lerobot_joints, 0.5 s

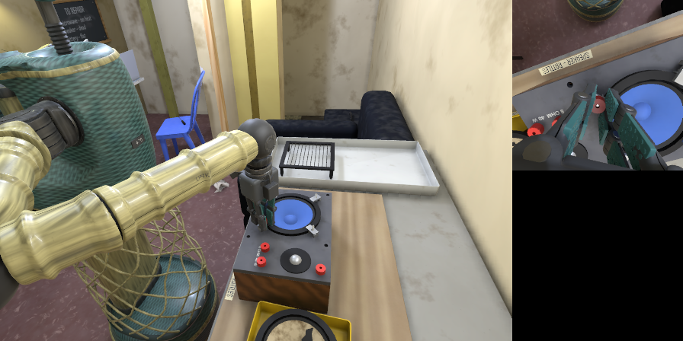R joints 97 47 83 115 -86 -86 -81, 663 -150 1035, -1 0 -100, 52 86 0, 15. Torso joints 708. Base. Camera 854 -664 1551, -30 78 -56, 95 31 -8
{"j1.pos": 96.9, "j2.pos": 47.3, "j3.pos": 82.9, "j4.pos": 115.2, "j5.pos": -86.3, "j6.pos": -86.2, "j7.pos": -81.4, "grip.pos": 14, "t1.pos": 707.8, "forward.pos": 0.0, "left.pos": 0.0, "turn_left.pos": 0.0}

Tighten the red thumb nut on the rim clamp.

{"j1.pos": 89.9, "j2.pos": 47.3, "j3.pos": 91.2, "j4.pos": 115.4, "j5.pos": -89.4, "j6.pos": -91.4, "j7.pos": -23.2, "grip.pos": 0, "t1.pos": 709.8, "forward.pos": 0.0, "left.pos": 0.0, "turn_left.pos": 0.0}
